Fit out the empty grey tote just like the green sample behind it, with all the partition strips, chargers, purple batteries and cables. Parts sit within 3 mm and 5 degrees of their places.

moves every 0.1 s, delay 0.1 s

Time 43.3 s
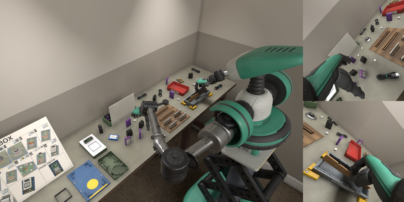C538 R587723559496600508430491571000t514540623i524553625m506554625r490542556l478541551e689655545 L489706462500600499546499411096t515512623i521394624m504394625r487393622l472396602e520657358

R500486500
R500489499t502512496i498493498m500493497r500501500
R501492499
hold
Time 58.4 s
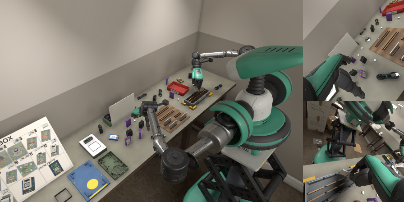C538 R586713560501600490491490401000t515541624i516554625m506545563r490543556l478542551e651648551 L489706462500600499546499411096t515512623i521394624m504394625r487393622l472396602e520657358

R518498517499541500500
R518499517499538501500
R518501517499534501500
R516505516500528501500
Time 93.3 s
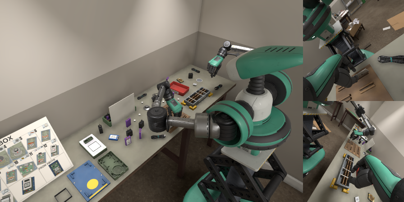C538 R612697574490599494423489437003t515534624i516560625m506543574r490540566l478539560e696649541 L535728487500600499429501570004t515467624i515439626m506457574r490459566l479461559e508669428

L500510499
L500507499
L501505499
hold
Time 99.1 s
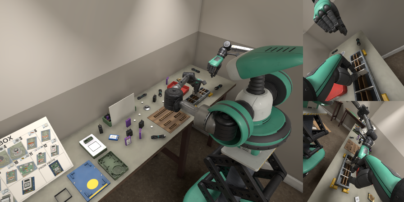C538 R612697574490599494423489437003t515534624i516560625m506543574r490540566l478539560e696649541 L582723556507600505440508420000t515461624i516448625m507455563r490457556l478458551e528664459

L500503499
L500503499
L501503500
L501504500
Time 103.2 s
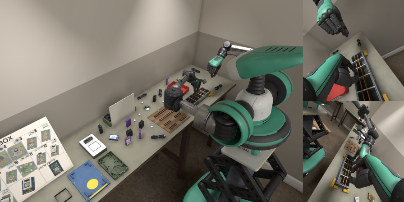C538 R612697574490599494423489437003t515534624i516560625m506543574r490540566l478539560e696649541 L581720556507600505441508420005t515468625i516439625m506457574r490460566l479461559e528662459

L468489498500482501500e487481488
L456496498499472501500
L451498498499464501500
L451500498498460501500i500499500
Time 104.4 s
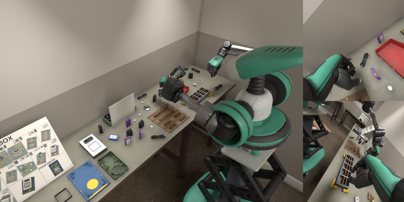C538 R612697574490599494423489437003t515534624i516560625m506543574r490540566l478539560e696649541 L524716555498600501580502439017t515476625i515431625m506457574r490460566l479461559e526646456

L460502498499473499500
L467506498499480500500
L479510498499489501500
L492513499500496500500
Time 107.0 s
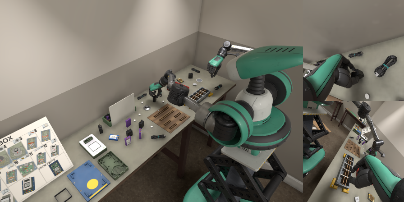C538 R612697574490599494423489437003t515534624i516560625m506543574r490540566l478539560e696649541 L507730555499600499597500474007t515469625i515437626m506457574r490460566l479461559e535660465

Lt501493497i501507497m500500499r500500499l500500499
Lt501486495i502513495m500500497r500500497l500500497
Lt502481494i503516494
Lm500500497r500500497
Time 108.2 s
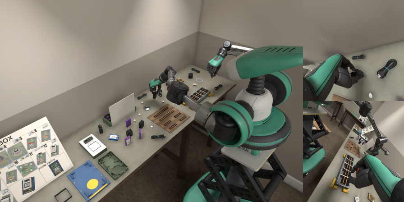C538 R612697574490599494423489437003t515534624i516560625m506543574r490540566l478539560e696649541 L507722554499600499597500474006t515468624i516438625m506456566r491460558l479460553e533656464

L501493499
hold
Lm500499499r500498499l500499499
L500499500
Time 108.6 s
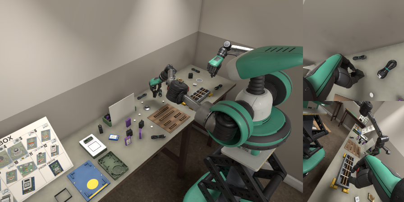C538 R612697574490599494423489437003t515534624i516560625m506543574r490540566l478539560e696649541 L507720554499600499597500474006t515468624i516438625m506456564r490459557l478459551e533654463

hold
L501499499
L505495498500501500500
L511487497
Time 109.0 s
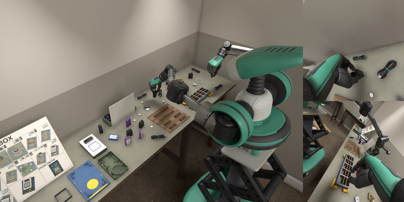C538 R612697574490599494423489437003t515534624i516560625m506543574r490540566l478539560e696649541 L507720554500600499597500474006t515468624i516438625m506455563r490458556l478458551e533655463

L522485494500503500500
L536490491500506500500e492484492
L549494490500510500500e494483493
L556495488500512501500
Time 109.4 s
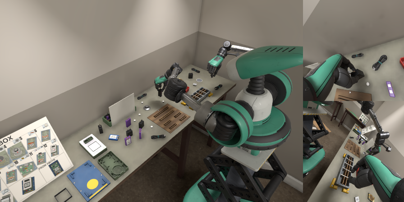C538 R612697574490599494423489437003t515534624i516560625m506543574r490540566l478539560e696649541 L519715552499600499595501467006t515468624i516438625m506455563r490458556l478458551e530649461

L559495487500514501500
L560496487500516500500
L560496487500516500500e503489500
L560495487499515500500e507489503
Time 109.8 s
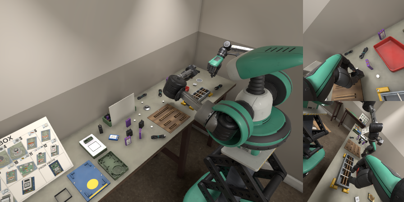C538 R612697574490599494423489437003t515534624i516560625m506543574r490540566l478539560e696649541 L544713547498600500585502448006t515468624i516438625m506455563r490458556l478458551e529644458

L557496487499513500500e509494506
L552497489500511500500e510496507
L544502490500508499500e511497508
L534507493500505499500
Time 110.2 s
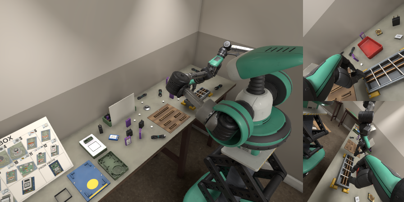C538 R612697574490599494423489437003t515534624i516560625m506543574r490540566l478539560e696649541 L569712541497600501574502432006t515468624i516438625m506455563r490458556l478458551e534640462

L522513495500503500500
L510516497
L502512498e499512502
L500506499e497510500
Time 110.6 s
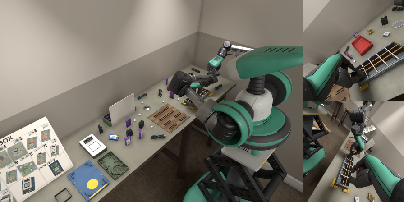C538 R612697574490599494423489437003t515534624i516560625m506543574r490540566l478539560e696649541 L575718540497600501572503430006t515468624i516438625m506455563r490458556l478458551e536642464

hold
hold
hold
L501500500499500500500
L501502500498499501500e503505503
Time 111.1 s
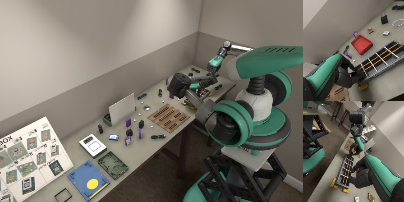C538 R612697574490599494423489437003t515534624i516560625m506543574r490540566l478539560e696649541 L574719540498600501572502430006t515468624i516438625m506455563r490458556l478458551e536645464

L501503500497499502500e503510504
L501503500
L500504500e498511500
L499504500e497512499
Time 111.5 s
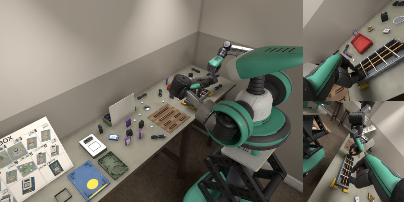C538 R612697574490599494423489437003t515534624i516560625m506543574r490540566l478539560e696650542 L575720540496600497572501431006t515468624i516438625m506455563r490458556l478458551e536648465

L500505499e497512499
L501505499e498512500
L501505499e499509500
L500505499
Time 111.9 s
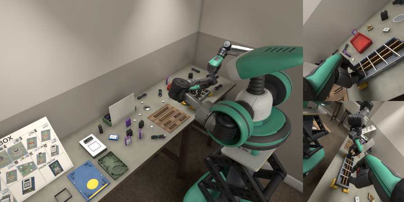C538 R612697574490599494423489437003t515534624i516560625m506543574r490540566l478539560e696649542 L574722540496600497572501431006t515468624i516438625m506455563r490458556l478458551e535653465

L501505499
L501505499e499509500
L501505499e498512499
L500505499e499512499
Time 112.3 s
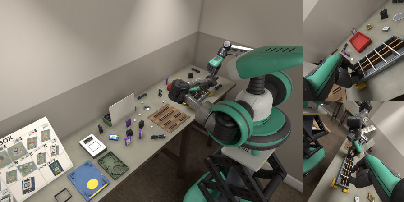C538 R612697574490599494423489437003t515534624i516560625m506543574r490540566l478539560e696649541 L575725540496600498572501431006t515468624i516438625m506455563r490458556l478458551e535656465

L501504499e499508499
L501505498
L501505499
L500504500
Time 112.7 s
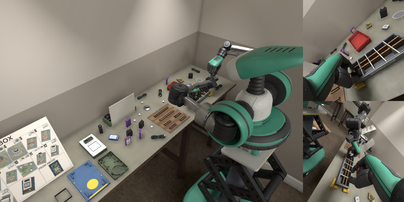C538 R612697574491599494423489437003t515534624i516560625m506543574r490540566l478539560e696650542 L575727540496600497572501431006t515468624i516438625m506455563r490458556l478458551e535660465

L501505499
L501505499
L500499499
L500499499
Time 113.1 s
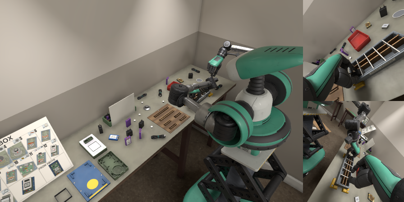C538 R612697574490599494423489437003t515534624i516560625m506543574r490540566l478539560e696649541 L575729540496600498572501431006t515468624i516438625m506455563r490458556l478458551e535660465

hold
hold
hold
hold
Lt503486496i502515495
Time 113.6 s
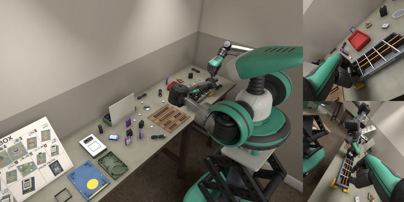C538 R612697574490599494423489437003t515534624i516560625m506543574r490540566l478539560e696650542 L575729540496600498572501431006t515468624i516438625m506455563r490458556l478458551e535660465

Lt501494498i501507498
Lt500501500i500499500
hold
Lt500501500i500498500
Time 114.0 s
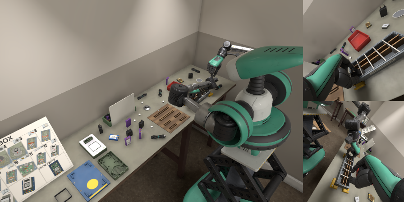C538 R612697574490599494423489437003t515534624i516560625m506543574r490540566l478539560e696650541 L575729540496600498572501431008t515469624i516436626m506455563r490458556l478458551e535660465

Lt500502500i500498500
Lt500503500
hold
Lm500501504r500500503l500502503
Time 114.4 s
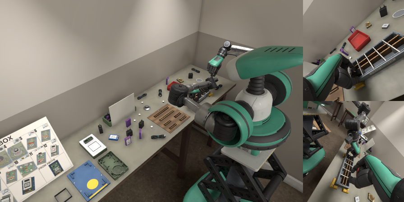C538 R612697574490599494423489437003t515534624i516560625m506543574r490540566l478539560e696650541 L575729540496600498572501431011t515471624i516434626m506455563r490458556l478458551e535660465

L501491499m500501507r500501504l500501503
L501479499m500502506r500502507l501502506
L493472494m500500507l500501504
L483470487r500500504l500500503
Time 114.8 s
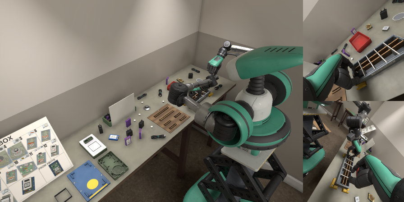C538 R612697574490599494423489437003t515534624i516560625m506543574r490540566l478539560e696650541 L575723540496600498572501431011t515472624i516434626m506457569r490459561l478460555e535659465

L469479478500501499500r500500502l500500502e470486474
L457490471500502499500m500499502r500500502e462489462
L450498466500502500500e461494454
L450499465500502500500m500500501r500500502l500500501e464496449
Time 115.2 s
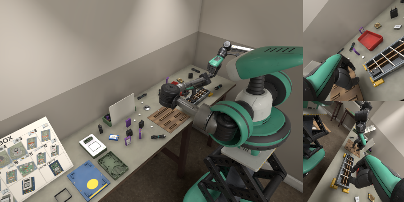C538 R612697574490599494423489437003t515534624i516560625m506543574r490540566l478539560e696650542 L559716530497600498571501430012t515472624i516434626m506456573r490459565l478460558e522653454

L451500465500502499500e469498447
L451501465500502499500e473499443
L450500465500503500500l501501501e479499442
L450499466500503500500e485499442
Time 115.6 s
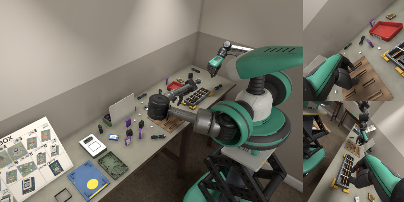C538 R612697574490599494423489437003t515534624i516560625m506543574r490540566l478539560e696650541 L538716515498600499569501427012t515472624i516434626m506456574r490459566l478460559e508652431

L450500465500503499500e491502442
L450499465500503499500e496502442
L450500465500503500500e500503443
L450501465500503500500e505504449
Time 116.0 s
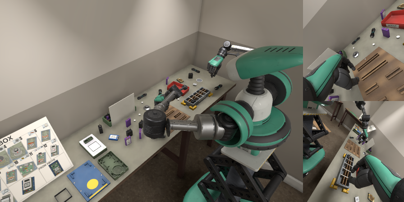C538 R612697574490599494423489437003t515534624i516560625m506543574r490540566l478539560e696649541 L516716501499600499565500424012t515472624i516434626m506457574r490459566l479461560e504652405

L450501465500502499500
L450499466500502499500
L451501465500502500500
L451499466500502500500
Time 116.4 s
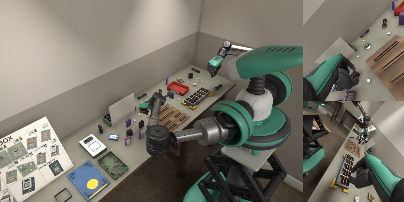C538 R612697574490599494423489437003t515534624i516560625m506543574r490540566l478539560e696649541 L494717486500600499562499422012t515472624i516434626m506457574r490459566l479461560e507654384

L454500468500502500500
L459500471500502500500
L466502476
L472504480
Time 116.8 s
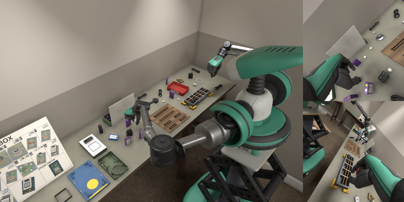C538 R612697574490599494423489437003t515534624i516560625m506543574r490540566l478539560e696649541 L475717473500600499560499420012t515472624i516434626m506457574r490459566l479461560e511656373

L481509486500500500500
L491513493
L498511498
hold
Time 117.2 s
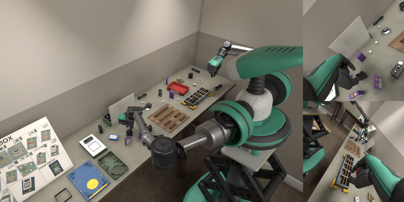C538 R612697574490599494423489437003t515534624i516560625m506543574r490540566l478539560e696649541 L468722468501600499560499420012t515472624i516434626m506457574r490459566l479461560e512657371

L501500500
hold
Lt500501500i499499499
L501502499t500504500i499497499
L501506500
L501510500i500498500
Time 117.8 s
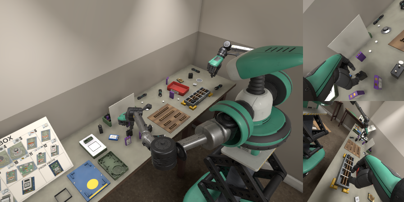C538 R612697574490599494423489437003t515534624i516560625m506543574r490540566l478539560e696649541 L468723468501600499560499420013t515473624i515433625m506456574r490459566l479461560e512657371

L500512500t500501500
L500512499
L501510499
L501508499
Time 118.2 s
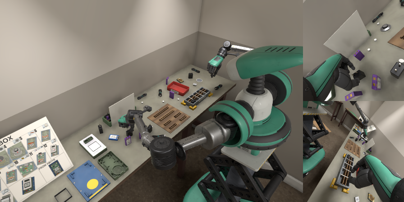C538 R612697574490599494423489437003t515534624i516560625m506543574r490540566l478539560e696649541 L468727469501600499560499420017t515476624i515431625m506456574r490459566l479461560e511658372

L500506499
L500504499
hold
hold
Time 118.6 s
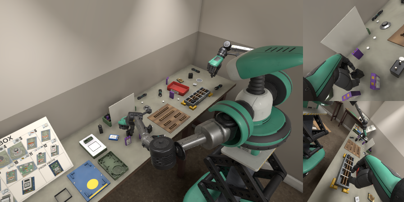C538 R612697574490599494423489437003t515534624i516560625m506543574r490540566l478539560e696649541 L468730469501600499560499420017t515476624i515431625m506456574r490459566l479461560e511659372

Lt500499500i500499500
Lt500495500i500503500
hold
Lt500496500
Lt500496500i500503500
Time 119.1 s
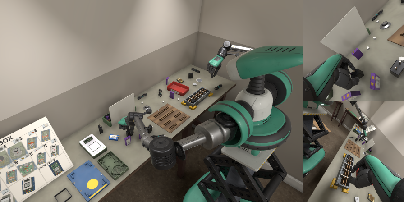C538 R612697574490599494423489437003t515534624i516560625m506543574r490540566l478539560e696649541 L468731469501600499560499420012t515472624i515433625m506457574r490459566l479461560e511659372

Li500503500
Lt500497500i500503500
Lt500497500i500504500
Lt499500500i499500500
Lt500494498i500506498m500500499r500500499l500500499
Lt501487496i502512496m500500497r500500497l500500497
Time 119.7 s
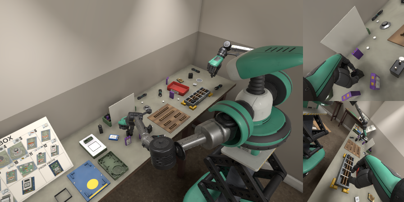C538 R612697574490599494423489437003t515534624i516560625m506543574r490540566l478539560e696649541 L468731469501600499560499420008t515469625i515436626m506457574r490459566l479461560e511659372

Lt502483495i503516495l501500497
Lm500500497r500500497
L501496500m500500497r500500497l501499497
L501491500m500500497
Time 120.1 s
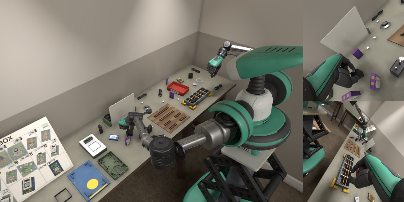C538 R612697574490599494423489437003t515534624i516560625m506543574r490540566l478539560e696649541 L468731469501600499560499420005t515467624i516437625m506456571r490460563l479461557e511659372

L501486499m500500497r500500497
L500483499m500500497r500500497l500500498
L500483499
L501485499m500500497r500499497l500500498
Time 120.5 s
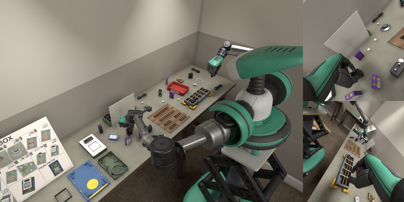C538 R612697574490599494423489437003t515534624i516560625m506543574r490540566l478539560e696649541 L468726469501600499560499420005t515467624i516437625m506456567r491460560l479460554e511658371

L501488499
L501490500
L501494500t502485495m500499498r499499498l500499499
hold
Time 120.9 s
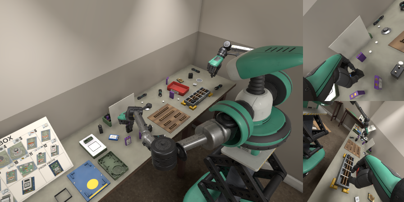C538 R612697574490599494423489437003t515534624i516560625m506543574r490540566l478539560e696649541 L468720469501600499560499420005t515467624i516437625m507456565r491459557l479460552e512657371

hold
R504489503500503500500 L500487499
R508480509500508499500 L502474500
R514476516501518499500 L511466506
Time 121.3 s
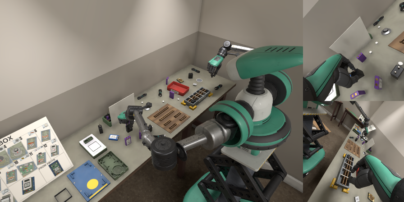C538 R612696574490599494422489438003t515534624i516560625m506543574r490540566l478539560e696649541 L468718469501600499560499420006t515467624i516437625m507455563r490458556l479459551e512657370

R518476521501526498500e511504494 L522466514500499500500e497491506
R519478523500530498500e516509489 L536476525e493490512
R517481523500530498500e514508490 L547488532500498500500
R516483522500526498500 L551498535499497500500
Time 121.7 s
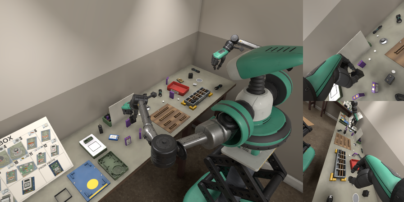C538 R619686583492600497406491468003t515534624i516560625m506543574r490540566l478539560e703651537 L476705475500600500560500420006t515467624i516437625m507455563r490458556l479459551e511654372

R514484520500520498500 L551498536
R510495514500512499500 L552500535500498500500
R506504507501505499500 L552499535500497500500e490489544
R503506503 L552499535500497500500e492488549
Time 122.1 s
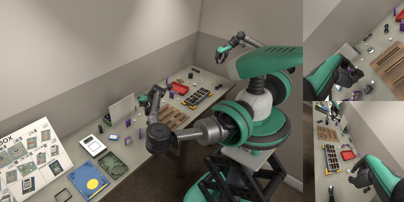C538 R625681591493600498400493498003t515534624i516560625m506543574r490540566l478539560e706653535 L498705490500600499563499423006t515467624i516437625m507455563r490458556l479459551e506651386

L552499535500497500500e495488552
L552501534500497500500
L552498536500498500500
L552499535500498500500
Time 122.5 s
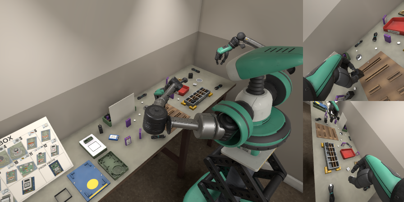C538 R625682592494600499400494499003t515534624i516560625m506543574r490540566l478539560e706653535 L523705507500600499567499426006t515467624i516437625m507455563r490458556l479459551e505646415

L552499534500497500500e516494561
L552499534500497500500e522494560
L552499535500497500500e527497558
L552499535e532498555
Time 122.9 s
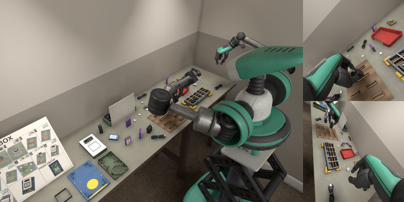C538 R625682592494600500400494499003t515534624i516560625m506543574r490540566l478539560e706653535 L543705520499600498570499429006t515467624i516437625m507455563r490458556l479459551e511644434

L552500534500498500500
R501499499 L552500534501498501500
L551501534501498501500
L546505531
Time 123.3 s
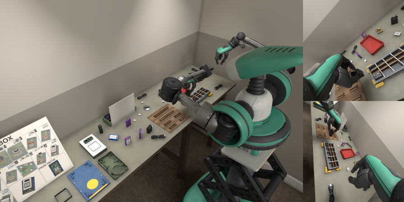C538 R626682592494600499400494499003t515534624i516560625m506543574r490540566l478539560e706653535 L565705536499600498572499431006t515467624i516437625m507455563r490458556l479459551e526645456

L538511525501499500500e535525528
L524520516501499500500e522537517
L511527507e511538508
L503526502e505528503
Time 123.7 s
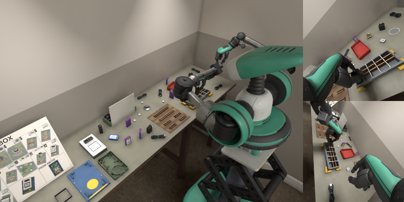C538 R626682592494600499400494499003t515534624i516560625m506543574r490540566l478539560e706653535 L582710547498600497574499433006t515467624i516437625m507455563r490458556l479459551e541655469

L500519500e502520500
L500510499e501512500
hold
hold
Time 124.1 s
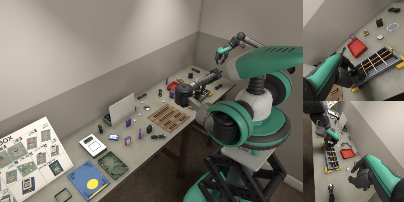C538 R626682592494600499400494499003t515534624i516560625m506543574r490540566l478539560e706653535 L583718548498600498574500433006t515467624i516437625m507455563r490458556l479459551e543664469

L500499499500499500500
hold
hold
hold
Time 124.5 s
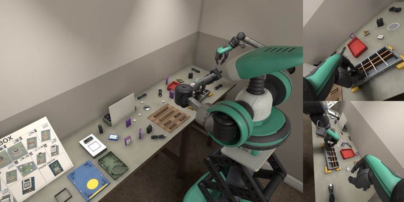C538 R626682592494600499400494499003t515534624i516560625m506543574r490540566l478539560e706653535 L583718547498600498574500433006t515467624i516437625m507455563r490458556l479459551e543664469

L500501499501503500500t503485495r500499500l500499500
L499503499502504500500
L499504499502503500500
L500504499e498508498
